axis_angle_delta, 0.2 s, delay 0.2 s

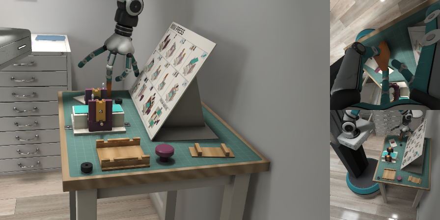R 393 339 74, -21 -3 -98, 44 -89 -7, 42, tips 0 -30 146, 106 -35 134, 14 19 144, -18 27 146, -107 -35 133. Base. Camera 593 -854 411, -1 94 -35, 100 3 7

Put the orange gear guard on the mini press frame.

position: 0.0 0.0 0.2; gripper: 2.7; thumb: 0.0 0.6 -0.2; index: -1.0 0.3 0.7; middle: 0.0 -0.1 0.0; ring: 0.4 -1.0 -0.3; little: 0.9 0.3 0.7
